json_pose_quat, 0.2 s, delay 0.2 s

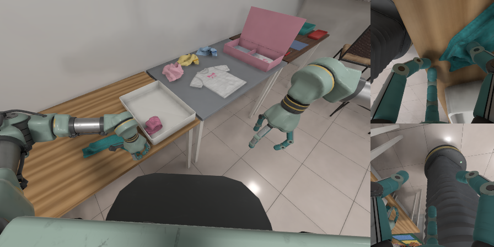R 377 -259 1000, -10 14 -98, -99 -6 10, 89, tips 0 -53 147, 46 26 146, -46 26 147. L 396 235 798, -1 -1 -100, 58 81 -1, 46, tips 0 71 146, 10 -6 146, -10 -6 146. Base. Head 3 52. Camera 101 3 1426, 62 3 -79, 5 -100 0
{"right": {"position": [0.377, -0.259, 1.000], "rotation": [0.016, -0.721, 0.687, 0.087], "gripper": 0.089, "thumb": [0.000, -0.053, 0.147], "index": [0.046, 0.026, 0.146], "middle": [-0.046, 0.026, 0.147]}, "left": {"position": [0.396, 0.235, 0.798], "rotation": [0.001, -0.305, -0.952, 0.005], "gripper": 0.046, "thumb": [0.000, 0.071, 0.146], "index": [0.010, -0.006, 0.146], "middle": [-0.010, -0.006, 0.146]}, "base": [0.000, 0.000, 0.000], "head": [0.049, 0.900]}

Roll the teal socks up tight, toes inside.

{"right": {"rotation": [0.015, -0.721, 0.687, 0.087], "gripper": 0.090, "index": [0.046, 0.027, 0.146], "middle": [-0.046, 0.027, 0.147]}, "left": {"position": [0.380, 0.226, 0.797], "rotation": [0.002, -0.295, -0.956, 0.007], "thumb": [0.000, 0.069, 0.147], "index": [0.010, -0.005, 0.146]}}
